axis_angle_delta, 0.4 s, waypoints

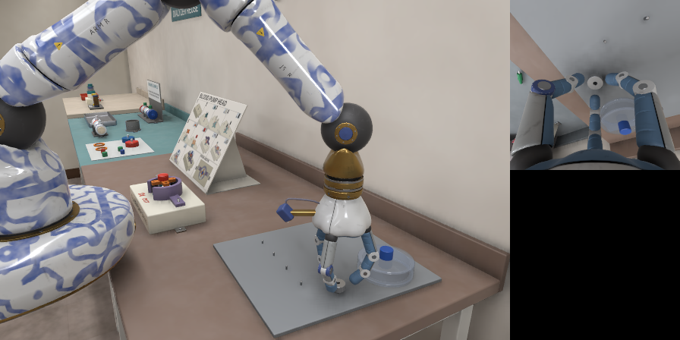R 508 -248 38, 0 0 -100, 88 48 0, 37, tips 0 -27 147, 23 13 147, -23 13 147. Base. Camera 135 -679 411, 43 85 -31, 89 -46 -2

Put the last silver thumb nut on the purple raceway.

position: 0.0 0.0 -1.0; rotation: -0.18 -0.32 -0.93 0.2; gripper: 3.6; thumb: 0.0 0.1 0.0; index: -0.1 -0.1 0.0; middle: 0.0 0.0 0.0
base: 0.0 0.0 0.0
